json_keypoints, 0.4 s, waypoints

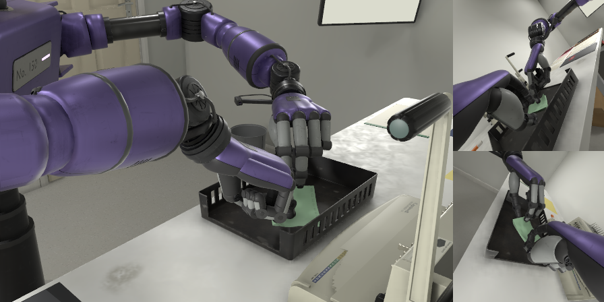R 683 -325 779, 0 1 -100, 92 39 1, 0, tips 57 136 165, 50 193 212, 9 70 112, -17 66 102, -39 66 95. L 792 -164 812, 0 -56 -83, -1 83 -56, 32, tips 26 -53 218, 41 -111 219, 11 -111 219, -17 -70 116, -38 -68 104. Camera 613 -1141 1306, 3 92 -39, 100 -4 -2
{"right": {"points": [682.7, -326.9, 899.3, 673.7, -329.4, 779.2, 692.1, -321.5, 779.4], "thumb": [57.5, 136.3, 164.9], "index": [50.4, 193.0, 211.6], "middle": [9.4, 70.2, 112.1], "ring": [-17.4, 66.1, 102.4], "little": [-38.7, 65.8, 95.1]}, "left": {"points": [792.2, -96.0, 911.5, 792.3, -142.0, 797.7, 792.6, -185.1, 827.1], "thumb": [26.2, -52.9, 217.6], "index": [41.3, -111.3, 219.3], "middle": [10.9, -111.2, 219.1], "ring": [-17.2, -70.3, 115.6], "little": [-37.6, -68.0, 104.3]}}

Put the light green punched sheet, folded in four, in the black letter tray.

{"right": {"points": [683.0, -326.6, 898.5, 673.3, -329.6, 778.5, 691.7, -321.8, 778.5], "thumb": [57.4, 136.4, 164.8], "index": [50.3, 191.0, 212.7], "ring": [-17.6, 65.4, 102.6], "little": [-38.0, 65.6, 95.9]}, "left": {"points": [792.1, -81.7, 935.7, 792.3, -110.2, 816.2, 792.2, -157.3, 838.8], "thumb": [26.1, -52.3, 217.2], "middle": [11.1, -112.0, 219.1], "ring": [-17.2, -70.4, 115.8], "little": [-37.4, -68.1, 104.3]}}
